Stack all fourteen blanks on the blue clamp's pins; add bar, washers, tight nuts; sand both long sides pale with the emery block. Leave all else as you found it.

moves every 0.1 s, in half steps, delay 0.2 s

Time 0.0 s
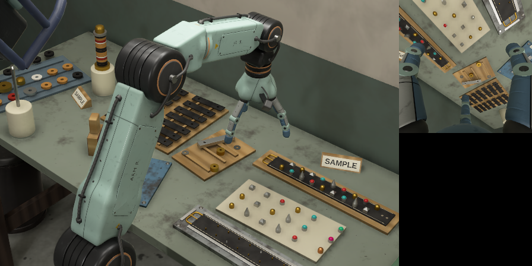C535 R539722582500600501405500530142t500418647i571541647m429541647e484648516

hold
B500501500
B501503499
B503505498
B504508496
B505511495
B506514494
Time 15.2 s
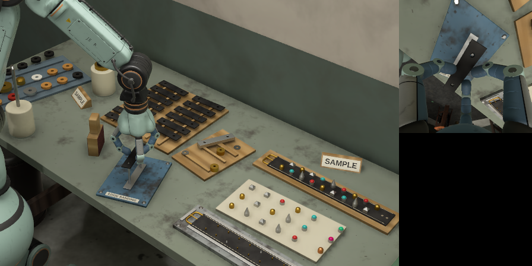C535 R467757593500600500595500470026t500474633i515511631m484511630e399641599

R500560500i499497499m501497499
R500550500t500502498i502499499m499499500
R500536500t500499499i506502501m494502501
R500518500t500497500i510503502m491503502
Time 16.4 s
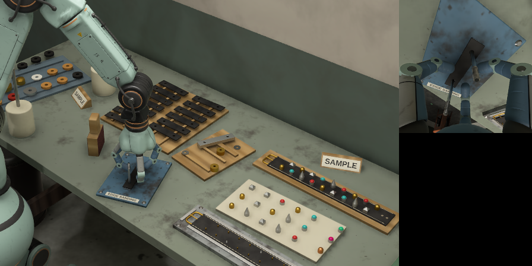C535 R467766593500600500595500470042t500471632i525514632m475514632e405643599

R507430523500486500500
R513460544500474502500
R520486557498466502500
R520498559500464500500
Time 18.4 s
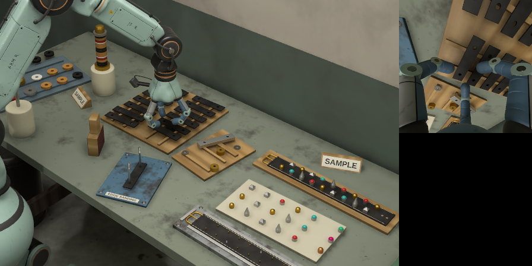C535 R483765644500600499565501576042t500471632i525514632m475514632e418654616

hold
hold
R502512498
R502522498500502500500
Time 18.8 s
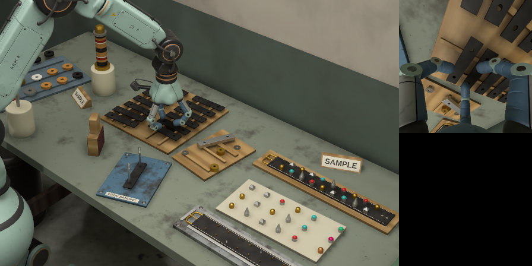C535 R483767645500600500563500578042t500471632i525514632m475514632e418655616

R500524498
R498520500
R500514500
R500508500
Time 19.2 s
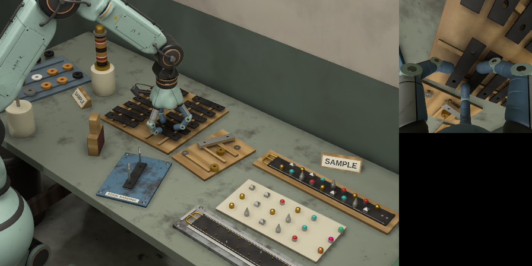C535 R483771645500600500564500577042t500471632i525514632m475514632e420656617

R494504493
R487504486t500506500i495498500m505498500
R492504491i491495500m509495500
R502506502i492495500m506497500
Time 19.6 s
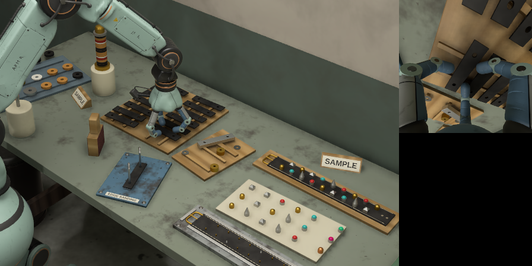C535 R482772644500600500564500577041t500471632i525514632m475514632e420656617

Rt500498500i496498500m499500500
Rt500499500i500499500m500499500
Rt500502499i498498498m503497498
Rt500503499i498498498m505497498
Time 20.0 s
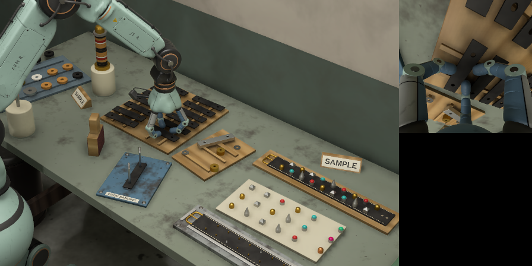C535 R482773643500600500564500577031t500474632i518511632m481511632e420656617

R500502500t500504499i497497498
R500496500
R500484500m501496499
R499456496500502500500t500504498
R498432490500508500500
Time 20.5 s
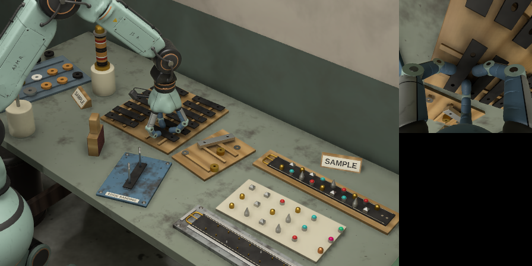C535 R482773643500600500564500577028t500474632i517511632m484511631e420656617

R492430471500520500500i497497498m503497498
R486442452500532500500
R484460444500538500500
R482476444498540500500
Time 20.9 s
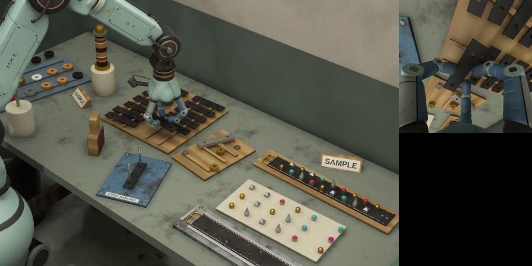C535 R481759639500600500572500570026t500474633i515511631m485511631e412649611

R482484444498540500500
R484486442498538500500
R484488440498540500500
R482492442500540500500
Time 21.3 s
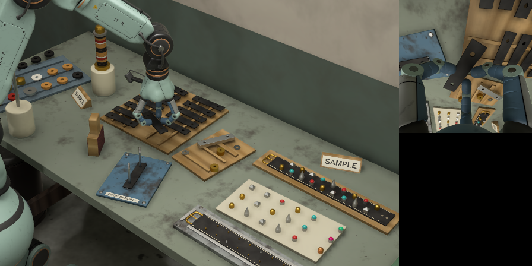C535 R478754628500600500587500549025t500474633i514510631m486510630e407646607

R482494444500538500500
R484494444498538500500
R484496442498538500500
R482500442500538500500
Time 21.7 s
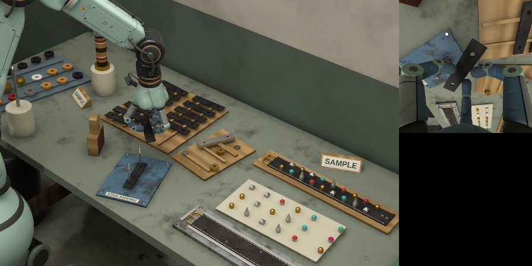C535 R473752614500600500598499518025t500474633i514510631m486510630e401642602

R482502442500538500500
R482502442498540502500
R482502444498538502500
R486504450498534500500
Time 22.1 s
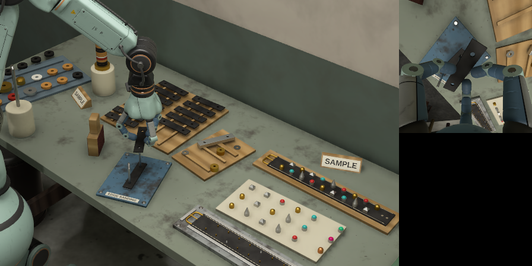C535 R470752603501600501600499492025t500474633i514510631m486510630e399641600

R492502469498520500500
R498500490500506500500
R500500500
hold
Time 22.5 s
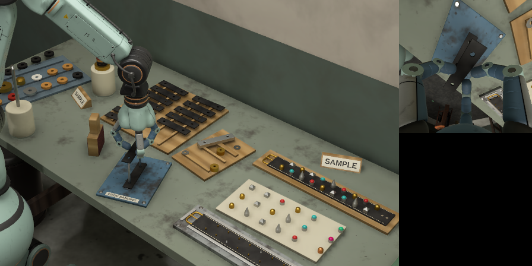C535 R467753593500600500595500469025t500474633i514510631m486510630e397640599

hold
R500506500498498500500
R500512500
R500514500500498500500
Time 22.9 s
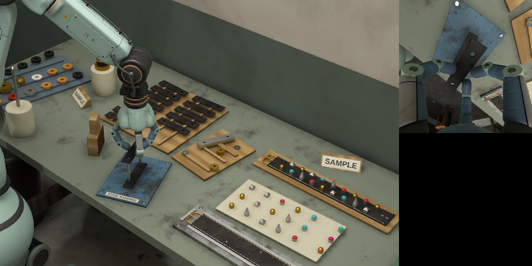C535 R467753593500600500595500469025t500474633i514510631m486510630e397640599

R500510500
R500510500
R500516500
R500528500
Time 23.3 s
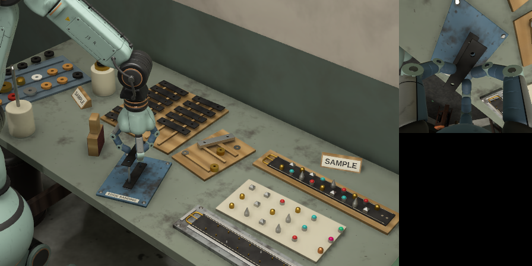C535 R467755593500600500595500470025t500474633i514510631m486510630e399640599

R500540500
R500552502
R500556502t500503498i499498499m501498499
R500548500t500501500i500499500m500499500
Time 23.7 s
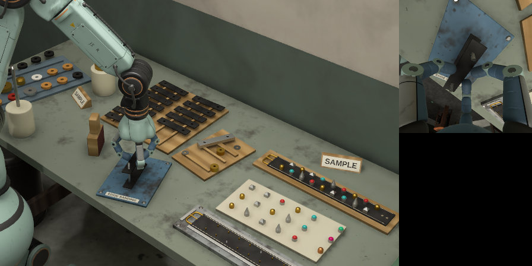C535 R467764593500600500595500470025t500474633i514510631m486510630e404643599

R500534500t500499500i501501500m499501500
R498518500t500497500i503502500m497502500
Rt500494500i505503500m495503500
R500500500t500497500i508504501m492504501
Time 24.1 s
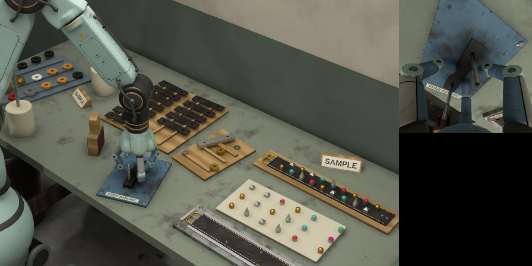C535 R467772593500600500595500470026t500474633i514511630m486511630e409645599

Ri508503502m493503502
R502494500t500502500m494501502
R500468500
R500438500
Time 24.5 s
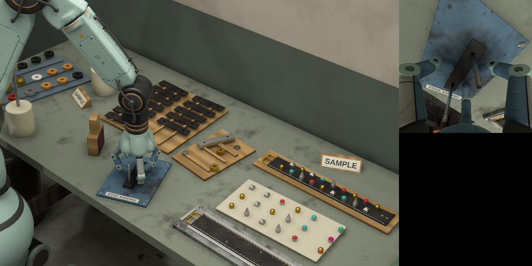C535 R467771593500600500595500470040t500470633i523515632m477514632e410645599

R500414500i501500500
R503408505500496500500
R512432528500484500500
R519468553500472500500
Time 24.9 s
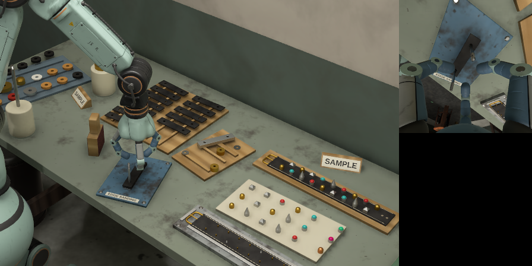C535 R467757593500600500596500471041t500471633i524515632m476514633e402642599

R526490566500466502500
R526500568500464502500
R526506564500464500500
R526508564502462500500
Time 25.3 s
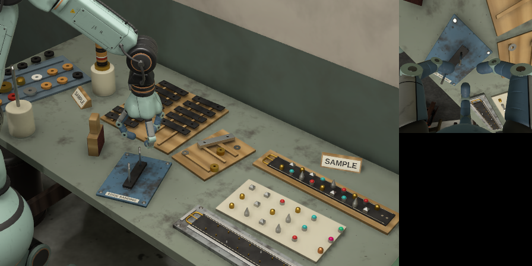C535 R472750604500600500600500491041t500471633i524515632m476514633e398641600

R526510566502462500500
R526510566502464500500
R524512567502464500500
R524514567502464500500
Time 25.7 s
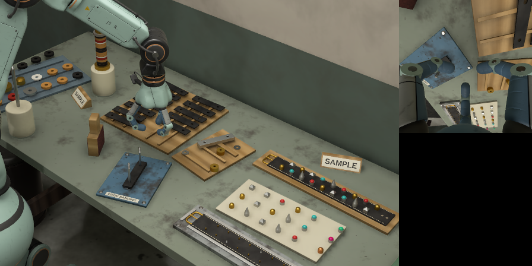C535 R477752619500600500598500519041t500471633i524515632m476514633e405644604

R526516564500464500500
R525516562500464500500
R523520563502464500500
R522522559502464500500
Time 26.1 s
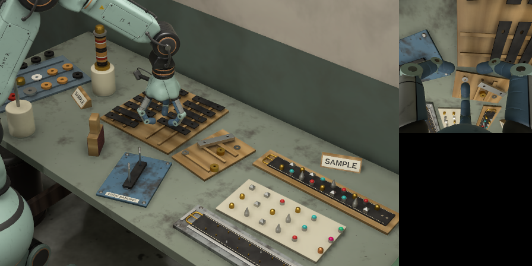C535 R482755633499600499589501545041t500471633i524515632m476514633e411648609

R522528555502464500500
R521532553502464498500
R517536543502468498500
R511536534500472500500
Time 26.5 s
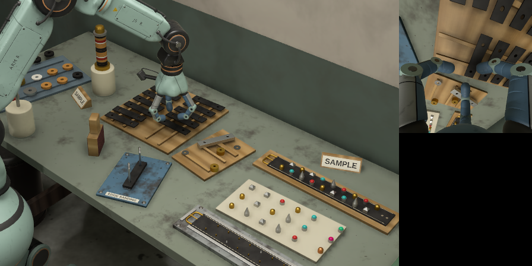C535 R487761646499600500574501568041t500471633i524515632m476514633e418654615

R506524519500484500500
hold
R500500500502500500500
hold
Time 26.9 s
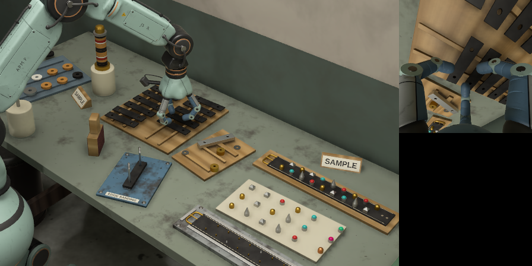C535 R490767652500600499561501579041t500471633i524515632m476514633e423660619

hold
R500510500
R500522498
R500524498
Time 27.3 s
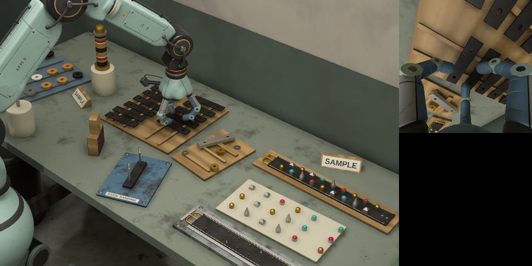C535 R490767652500600500561500579041t500471633i524515632m476514633e423660619

R500518500
R500512500
R500510500
R495506495
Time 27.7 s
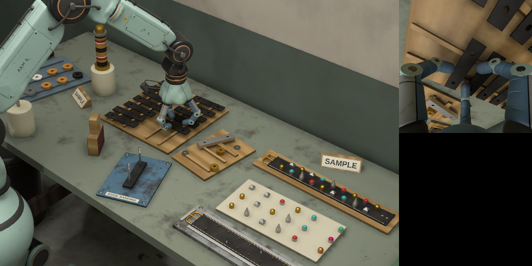C535 R490771652500600500561500579041t500471633i524515632m476514633e425661620

R492502491t500506500i496497500m504498500
R497504495i492495501
R502506502i495496501m504498500
R503504504t500498500i501500500m504497500
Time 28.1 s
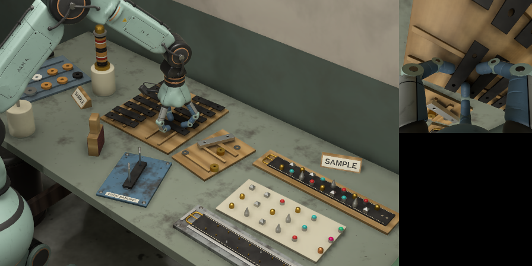C535 R489772651500600500561500579037t500474633i523513632m477513633e424661620

Rm504497500
Ri502501500m504497500
Rt500501499i497498499m501499499
Rt500504499i494497498m502499499
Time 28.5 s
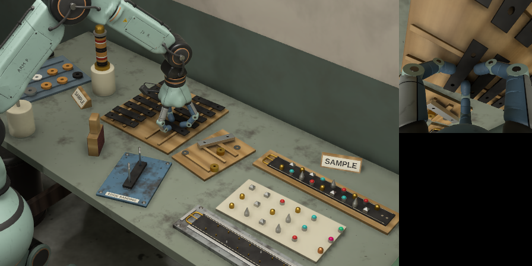C535 R489773651500600500561500579032t500474633i521512632m481511632e425661620

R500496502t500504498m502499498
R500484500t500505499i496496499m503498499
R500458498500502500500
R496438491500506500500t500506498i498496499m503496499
